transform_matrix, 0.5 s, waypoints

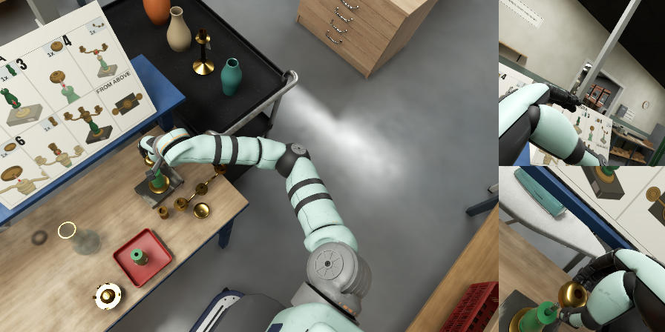R 576 -240 1071, 2 12 -99, 98 -19 0, 31, tips 13 17 105, 20 60 105, 6 60 105. L 433 229 1434, -3 -100 -6, -96 4 -27, 81, tips 13 10 103, 18 -89 104, 3 -89 105. Base. Camera 188 -22 1952, 17 -39 -91, -80 -59 11
right matrix: 0.187 0.982 0.023 0.576 0.974 -0.189 0.123 -0.240 0.125 0.000 -0.992 1.071; gripper: 0.031; thumb: 0.013 0.017 0.105; index: 0.020 0.060 0.105; middle: 0.006 0.060 0.105
left matrix: -0.272 -0.962 -0.026 0.433 -0.053 0.042 -0.998 0.229 0.961 -0.270 -0.063 1.434; gripper: 0.081; thumb: 0.013 0.010 0.103; index: 0.018 -0.089 0.104; middle: 0.003 -0.089 0.105
base: 0.000 0.000 0.000

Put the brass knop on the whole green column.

right matrix: 0.181 0.983 0.022 0.575 0.976 -0.182 0.123 -0.237 0.125 -0.001 -0.992 1.071; gripper: 0.016; thumb: 0.014 0.027 0.103; index: 0.019 0.054 0.104; middle: 0.006 0.055 0.104
left matrix: -0.272 -0.962 -0.026 0.432 -0.054 0.042 -0.998 0.228 0.961 -0.270 -0.063 1.434
